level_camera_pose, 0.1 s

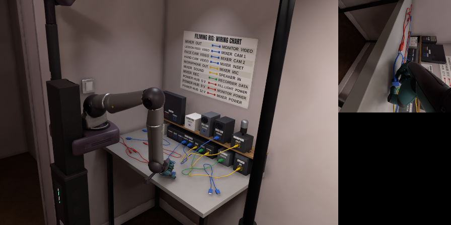R 63 853 1345, 69 67 28, -37 0 93, 14, tips 17 27 106, 17 67 108, 6 44 75, -10 41 66, -22 39 59. Base. Camera 858, 2 34 94, 100 -5 0
R516713586569567528463500593014t500500500i500500500m500500500r500500500l500500500 B500500500

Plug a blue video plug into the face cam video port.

R516713586569567528463500593008t500504500i501495500
